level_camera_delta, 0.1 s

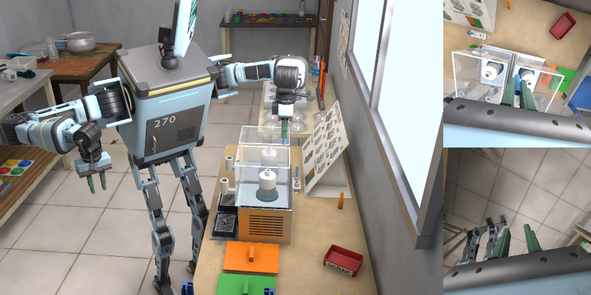R -459 868 1255, 0 100 0, -86 0 -51, 29. L 195 718 1342, 0 100 0, -13 0 -99, 11. Base. Camera 1109, -2 50 87, 100 3 0

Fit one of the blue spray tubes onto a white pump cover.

R500500500500500500500 L467510466500500500489 B500500500
